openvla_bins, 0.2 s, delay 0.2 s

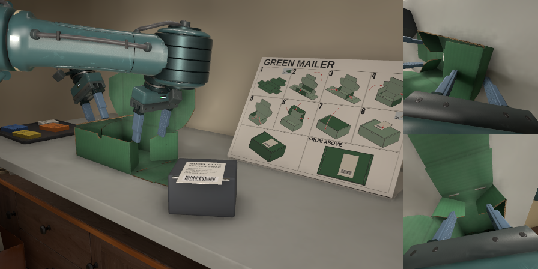R -129 -1 938, -21 89 41, -68 17 -71, 69. L -292 -43 1076, 36 92 -13, -64 34 69, 61. Base. Camera 1159, 0 -97 -23

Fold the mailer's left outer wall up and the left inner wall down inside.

128 128 128 128 128 128 162 128 143 131 147 123 149 105 128 128 128
